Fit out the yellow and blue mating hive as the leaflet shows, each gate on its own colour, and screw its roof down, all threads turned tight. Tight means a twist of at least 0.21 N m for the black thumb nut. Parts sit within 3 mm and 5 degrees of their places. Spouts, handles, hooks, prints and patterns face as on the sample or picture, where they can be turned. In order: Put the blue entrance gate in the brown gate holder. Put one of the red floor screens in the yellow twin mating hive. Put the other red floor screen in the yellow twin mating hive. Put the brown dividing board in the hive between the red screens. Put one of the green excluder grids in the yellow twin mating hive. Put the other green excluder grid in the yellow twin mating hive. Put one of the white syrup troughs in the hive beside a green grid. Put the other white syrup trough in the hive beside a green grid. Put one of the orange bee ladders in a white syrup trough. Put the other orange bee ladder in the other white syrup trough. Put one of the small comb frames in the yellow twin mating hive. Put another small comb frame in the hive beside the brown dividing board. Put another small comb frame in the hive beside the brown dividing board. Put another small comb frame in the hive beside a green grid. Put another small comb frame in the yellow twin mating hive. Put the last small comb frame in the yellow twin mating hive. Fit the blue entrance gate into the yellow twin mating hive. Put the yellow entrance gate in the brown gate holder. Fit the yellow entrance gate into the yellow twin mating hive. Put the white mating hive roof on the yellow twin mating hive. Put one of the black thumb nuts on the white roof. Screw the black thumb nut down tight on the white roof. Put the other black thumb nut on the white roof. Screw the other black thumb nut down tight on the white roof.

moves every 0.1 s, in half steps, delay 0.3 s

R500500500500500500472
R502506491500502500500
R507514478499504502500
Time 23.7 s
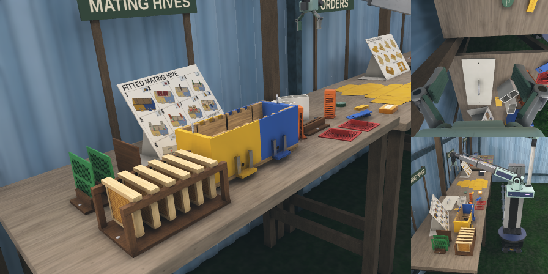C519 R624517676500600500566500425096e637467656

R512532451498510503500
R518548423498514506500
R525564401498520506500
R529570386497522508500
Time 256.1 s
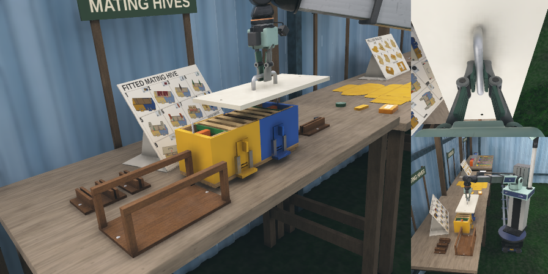C519 R539539493500600501566501425011e563487495

R490508420
R495502456
R499498482
hold
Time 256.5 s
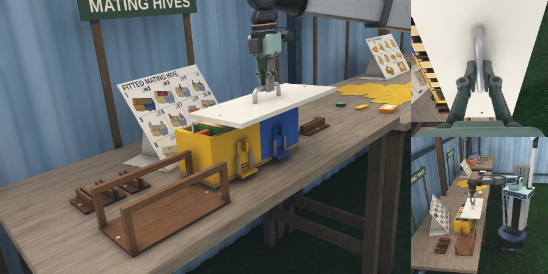C519 R536542470501600500566500425011e560490473

R501496498
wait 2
R490496513
R478496526
R461494545
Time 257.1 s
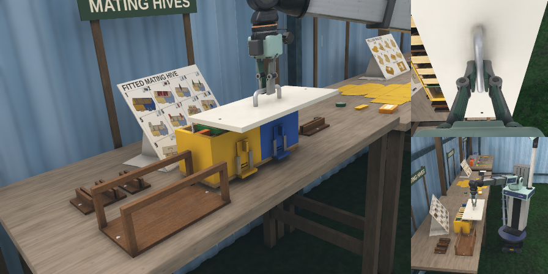C519 R536542468500600500566500425011e560490471

R447494560
R437492570
R434494573
R442494566
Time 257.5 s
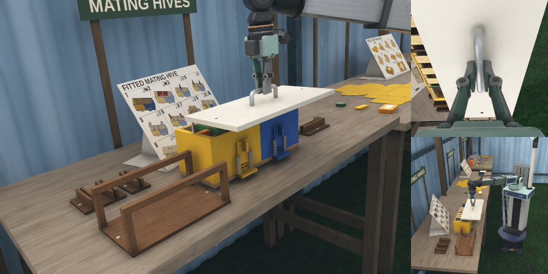C519 R533542471501600500566500425011e557490474

R453498555
R471506535
R484516518
R495524506
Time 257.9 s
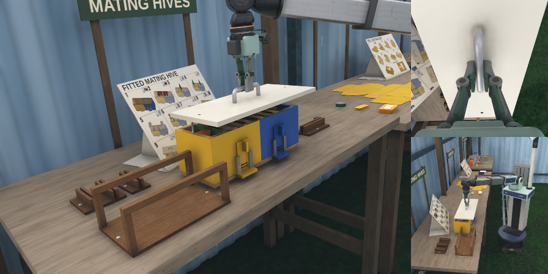C519 R522542483501600500566499425011e546490484

R499526502
R502534501
R500538500
R501534498
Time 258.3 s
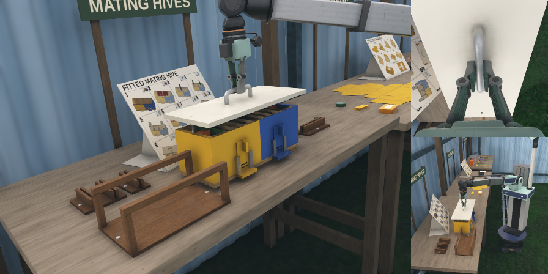C519 R518545487501600500566500425011e543493488

R501524498
R501512498
hold
hold
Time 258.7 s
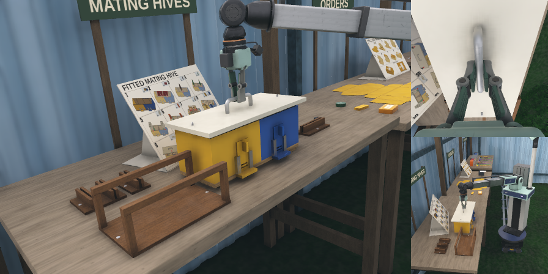C519 R518551487501600500566500425011e543498488

R502498501
hold
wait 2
R500500500500500500523
hold
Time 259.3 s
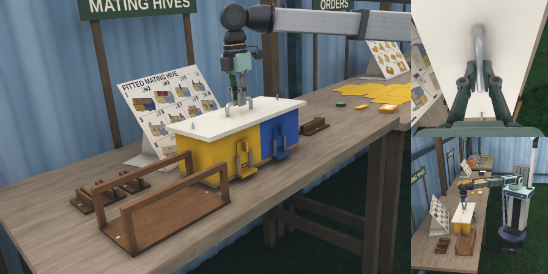C519 R518553487500600500566500425011e543499488

hold
hold
hold
hold
R500498500
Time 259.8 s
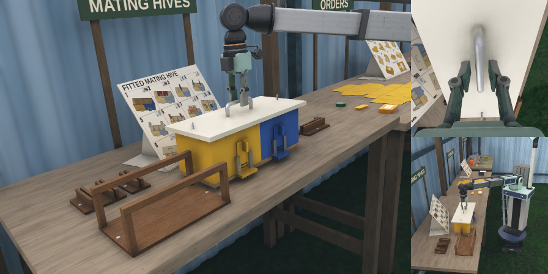C519 R518553487500600500566500425035e543499488

R500484500
R502466501
R504446508500498500500
R511440518497494500520
R525456544493484502500
R540484570488476503500
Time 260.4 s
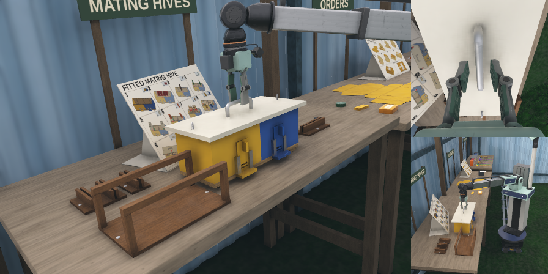C519 R518551487500600500566500425034e543498488

R553510595484468505500
R562524610481462505500
R567530616480458507500
R569532620480456510500
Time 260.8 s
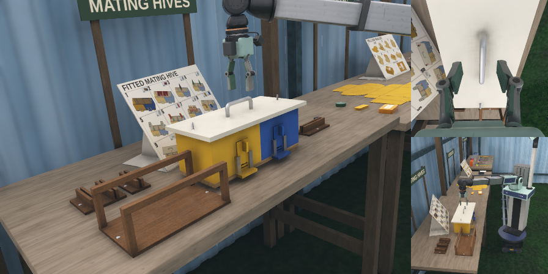C519 R522543493499600497571498430054e546491495

R569534620480458510500
R569534620482458511500
R569532620480458513500
R566532618482458514500
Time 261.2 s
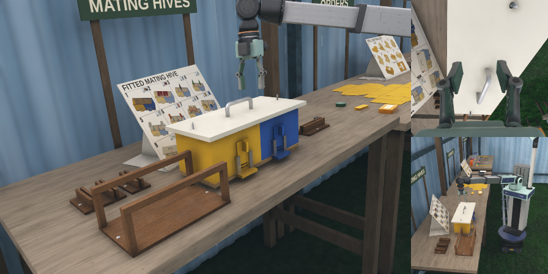C519 R532547512498599485586494449054e558496517

R559534605485464514500
R548540586487472510500
R532560554492482507500
R517580530495490504500
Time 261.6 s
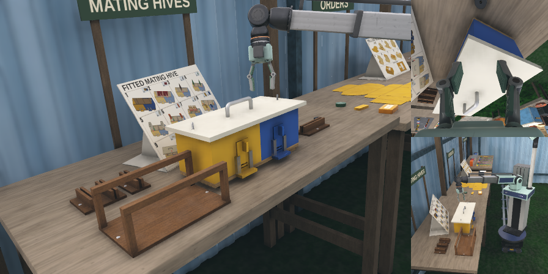C519 R544553532496596473596496471054e570502541

R507606510
R502618504
R500606500
R500580500
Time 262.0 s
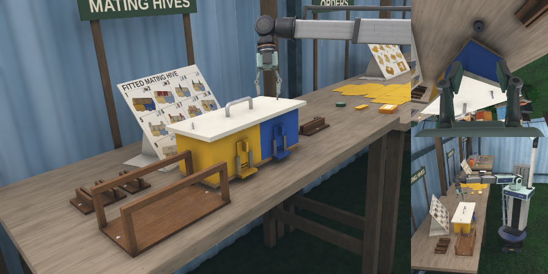C519 R550562544495594466599500484054e576511554

R500544500
R500520500
hold
hold
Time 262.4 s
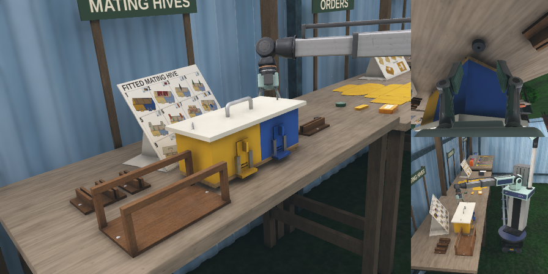C519 R550579544495594466599500485054e576526555

hold
R500510497
R498522493
R496542485
R494556478
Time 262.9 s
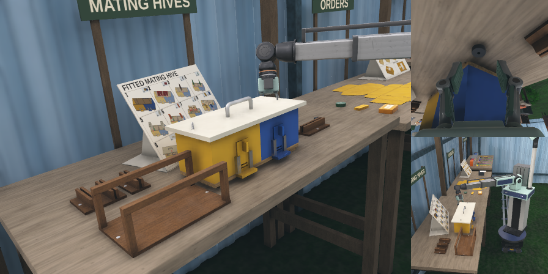C519 R550582544495594466599500485054e576529554

R494560478
R495552481
R496540485
R498526489
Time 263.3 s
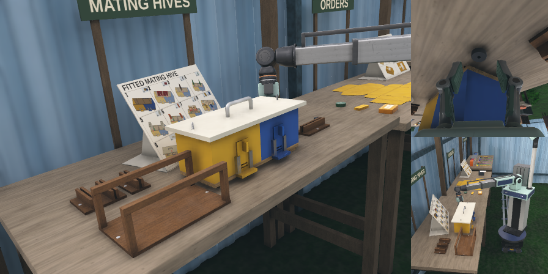C519 R550588542495594466599500485054e576534553

R499514494
hold
hold
R500500500502500501460
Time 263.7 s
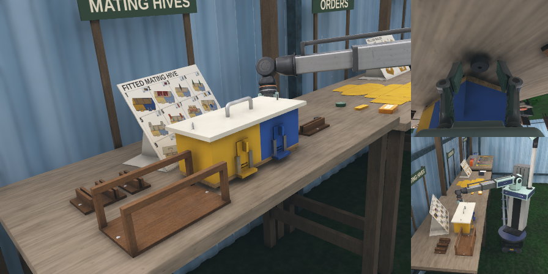C519 R549595539495594466599500485054e575541550

R500500500500500500460
R500500500500500500460
R500500500500500500460
hold
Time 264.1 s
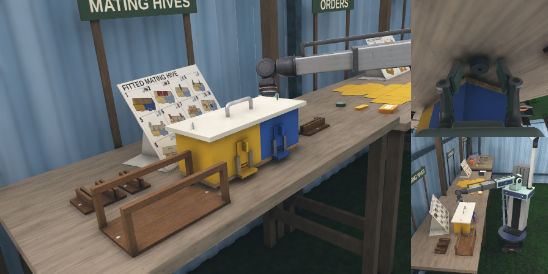C519 R549596539495594466599500485054e575541550

hold
hold
hold
R501486506
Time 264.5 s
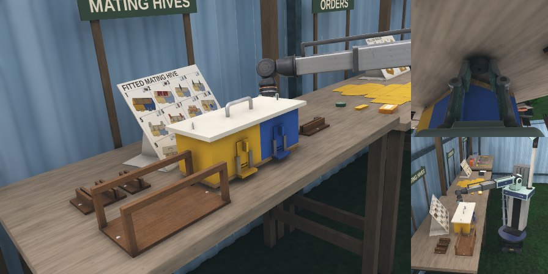C519 R549596539495594466599500485028e575541550

R502470511
R504442521
R505418526
R505396524
R502384517
R501374508
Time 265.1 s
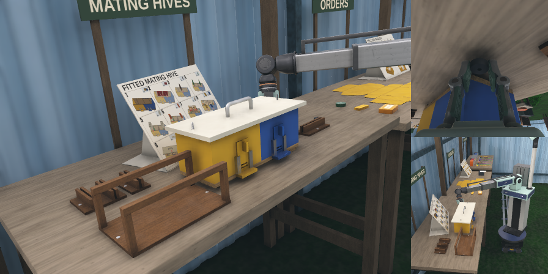C519 R549592540495594466599500485028e576537551

R500370503
R502376491500496500500
R502388474500492500500
R505412444500482500500
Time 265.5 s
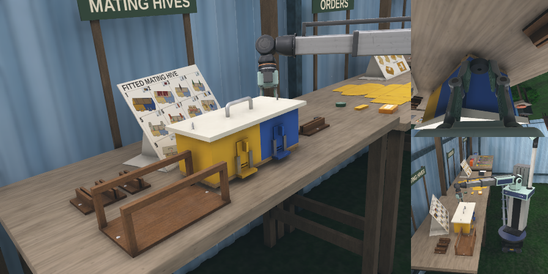C519 R550573544495594467599500485028e576521554

R507434415500474500500
R509456392500468500500
R510470384500466500500
R509480402498472499500
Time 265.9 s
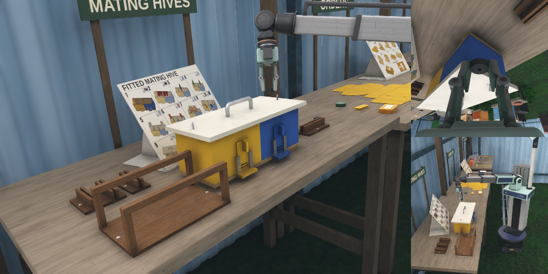C519 R550554540496594467599500489028e576504551

R507488428498478499500
R503496460
hold
hold
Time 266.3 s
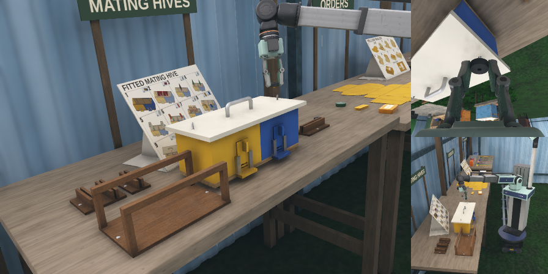C519 R552547521503594467600500509028e574498533

hold
hold
R500510500500496500500
R500520500500490500500
R499528502500486500500
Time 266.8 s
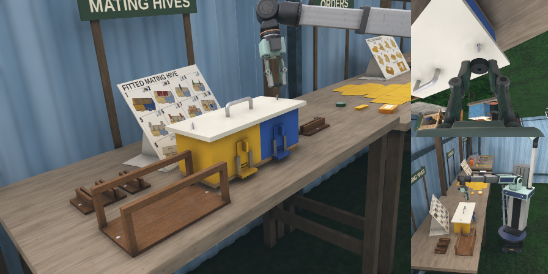C519 R552547517504594466599500512028e574498531

R499530502500488500500
R500528503500492500500
R502528501
R500526500500498500500
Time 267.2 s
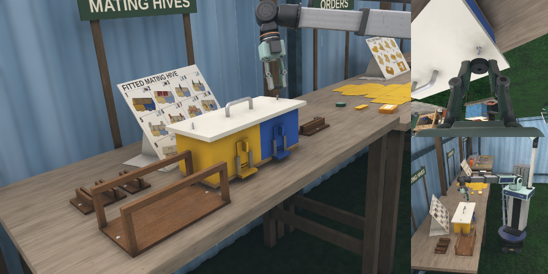C519 R552550517506594466599500517028e573500531

R500524500
R500516500
hold
hold
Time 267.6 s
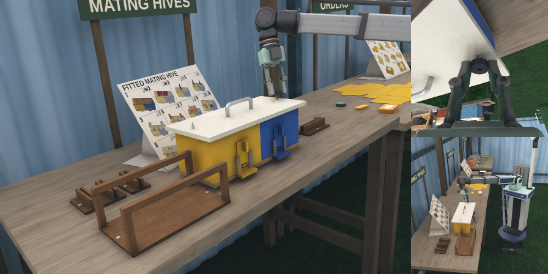C519 R552555518507594467598500520028e572505531

hold
R500502500500498500512
hold
R500502500
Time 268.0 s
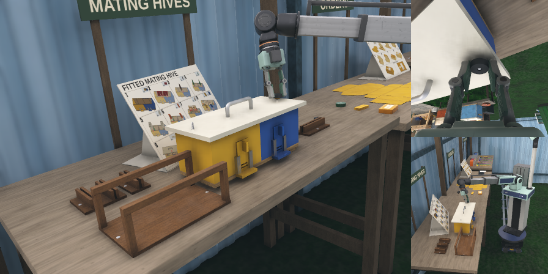C519 R552556517507594467598500520028e572506531

hold
R500500500500500503500
R500500500504490505500
R500500500507478510500
R500498500514456515500
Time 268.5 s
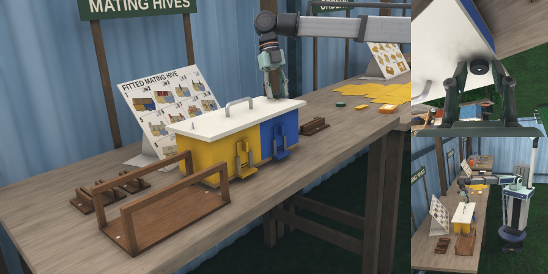C519 R552556517507594467598500521040e572506531

R500498497520436523500
R500498497525420524500
R501500498527412523500
R500502500528410519500
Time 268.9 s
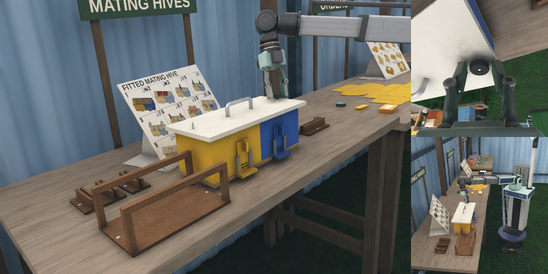C519 R552556518506596472593505536040e573505527

R500504500528414516500
R500502500524430511500
R500502500517448508500
R500500500510470503500
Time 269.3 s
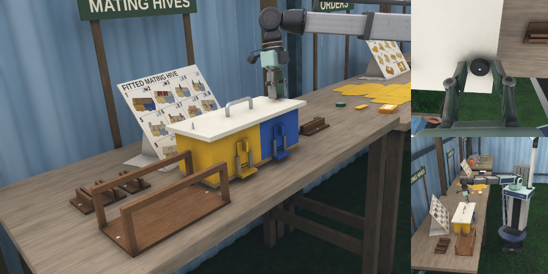C519 R552556517503599487568507573040e575504520

hold
R500500500502496501500
hold
hold
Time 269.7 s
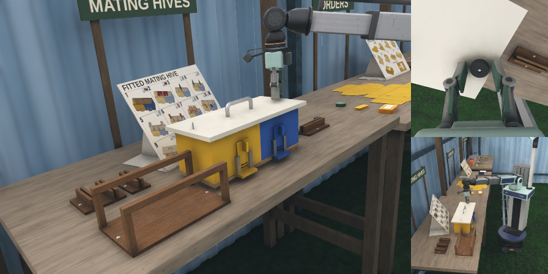C519 R552557517500600499540501592040e576504514

hold
R500502500500522500460
R500502500500548500500
R498502499500588500500
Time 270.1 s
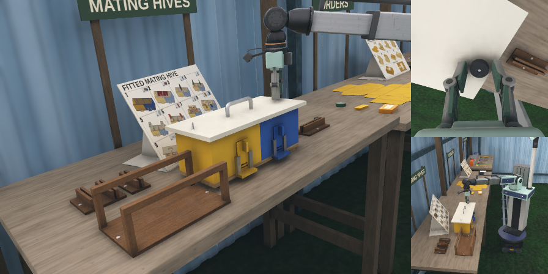C519 R552557517500600500538500593040e577504514

R498500499500620500500
R500500500500642500500
R500500500500652500500
R500500500500656500500
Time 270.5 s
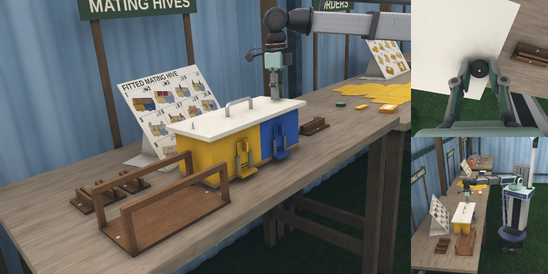C519 R552557517500600500558500582028e577504514

R500500500500656500500
R498500499499656502500
R498500499499656502500
R498500499499658502500
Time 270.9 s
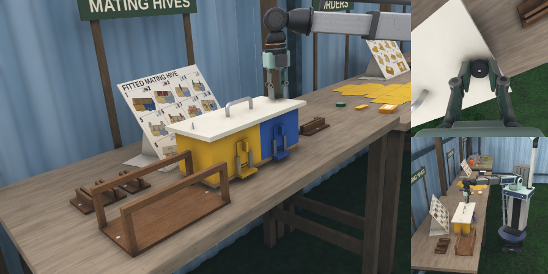C519 R552557517500600500599500512028e577504514

R498500499499658502500
R498500499499658502500
R500500500499656502500
R500500500500656500500
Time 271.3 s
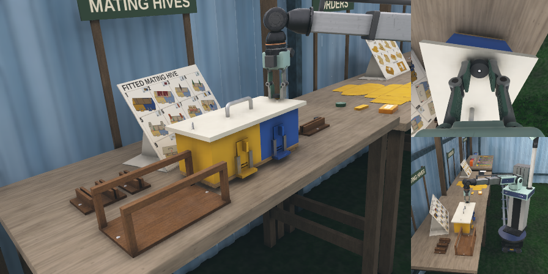C519 R552557517500600500563500422028e577504514

R498500499500656500500
R498500499500656500500
R498500499499656502500
R500500500499656502500
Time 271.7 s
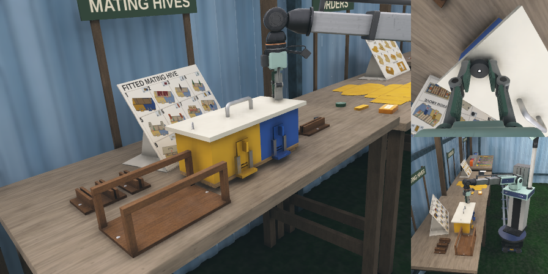C519 R552557517500600500489500401028e577504514

R500500500499656502500
R500500500499658502500
R500500500499658502500
R498500499499658502500
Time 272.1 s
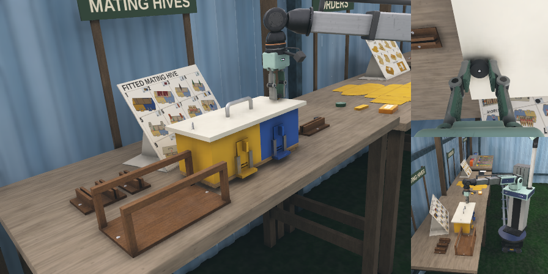C519 R552557517500600500410500456028e577504514

R500500500499656502500
R500500500499656502500
R500500500500652500500
R500500500500628500500
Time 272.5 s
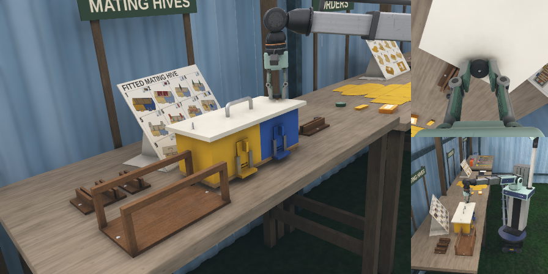C519 R552557517500600500405500533028e577504514

R500500500500596500500
R500500500500556500500
R500500500500528500500
hold
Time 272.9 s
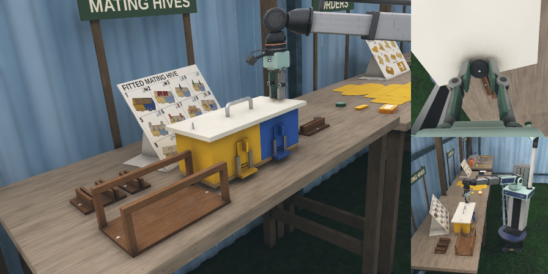C519 R552557517500600500463500593028e577504514

hold
hold
R500498500500478500510
R500498500500454500500
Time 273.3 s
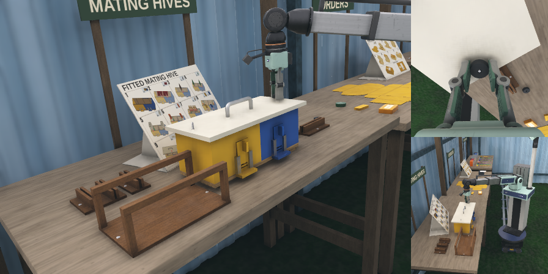C519 R552557517500600500487500599028e577504514

R500498500500412500500
R501498498500380500500
R500500500500356500500
R500500500500348500500
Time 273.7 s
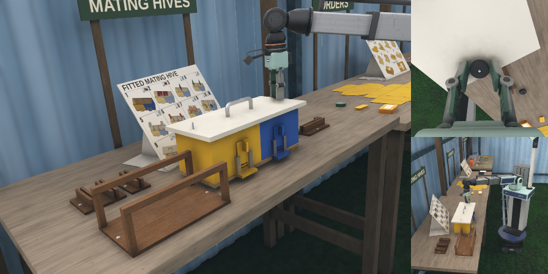C519 R552557517500600500472500596038e577504514

R500500500500344500500
R500500500500344500500
R500500500500344500500
R500500500500344500500
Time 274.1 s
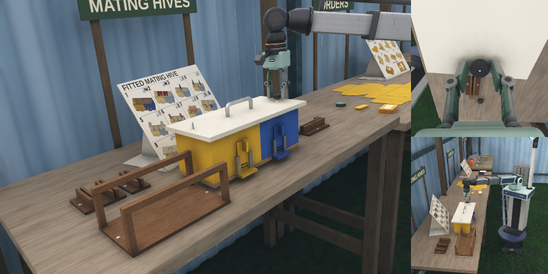C519 R552557517500600500418500557038e577504514

R500500500500344500500
R500500500500344500500
R500500500500344500500
R500500500502344501500
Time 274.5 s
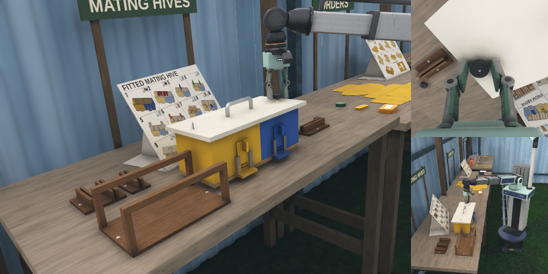C519 R552557517500600500404500471038e577504514

R500500500502342501500
R500500500502342501500
R500500500501344498500
R500500500501344498500
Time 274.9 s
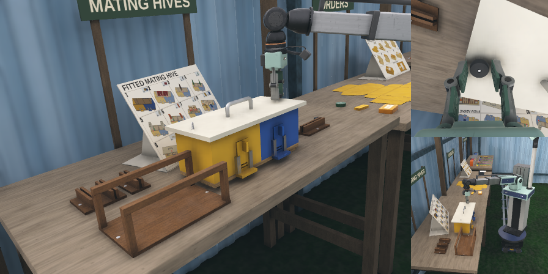C519 R552557517500600500463500407038e577504514

R500500500501344498500
R500500500500344500500
R500500500500344500500
R500500500500344500500
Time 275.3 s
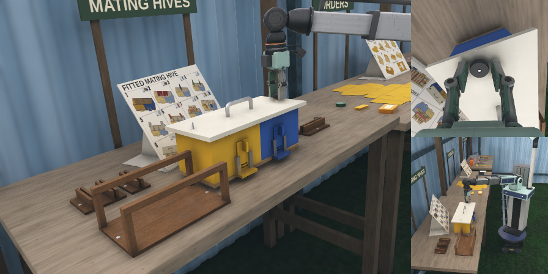C519 R552557517500600500559500419038e577504514

R500500500500344500500
R500500500500344500500
R500500500500344500500
R500500500500348500500
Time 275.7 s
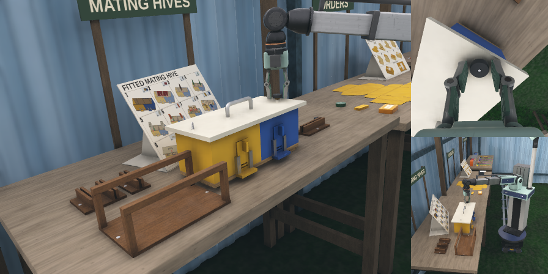C519 R552557517500600500600500496038e577504514

R500500500500372500500
R500500500500406500462
R500500500500464500500
R500500500500518500500
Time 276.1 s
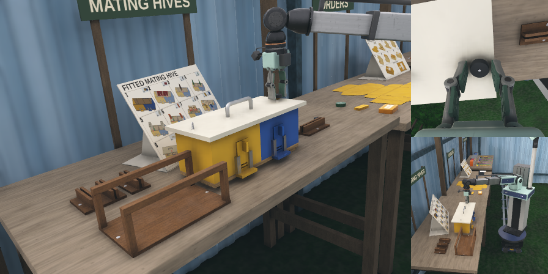C519 R552557517500600500574500567038e577504514

R500500500500576500500
R500500500500618500500
R500500500500644500500
R500500500500652500500
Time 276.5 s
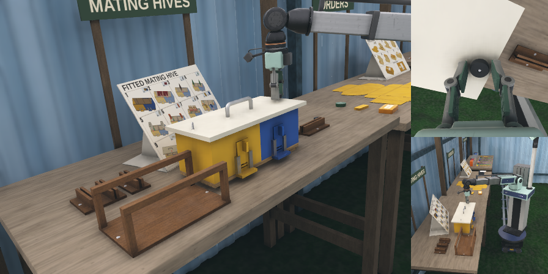C519 R552557517500600500548500588038e577504514

R500500500500656500500
R500500500500656500500
R500500500500656500500
R500500500500656500500
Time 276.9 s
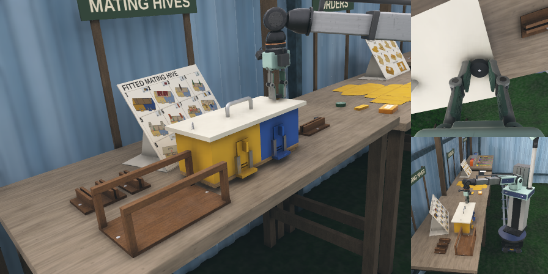C519 R552557517500600500597500523027e577504514

R500500500500656500500
R500500500500656500500
R500500500500656500500
R500500500500658500500
